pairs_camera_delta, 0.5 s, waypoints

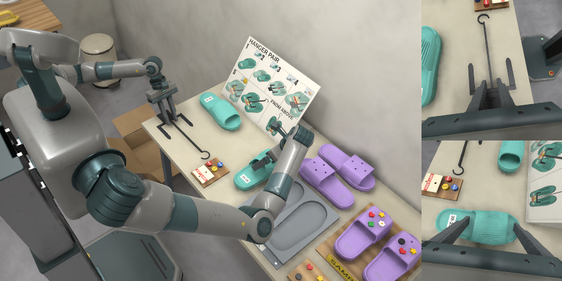R 226 72 1423, -28 32 90, 78 -48 41, 128. L -175 -90 1597, 24 83 51, -77 48 -42, 30. Base. Camera 1187, 1 -64 -77

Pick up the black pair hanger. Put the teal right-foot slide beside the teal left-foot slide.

R: position x=+0 y=+0 z=+0 rotation rx=+0.3 ry=+0.0 rz=+0.0 grip=-41 | L: position x=+0 y=+0 z=+0 grip=-30 | base forward=+0 left=+0 turn_left=+0.0
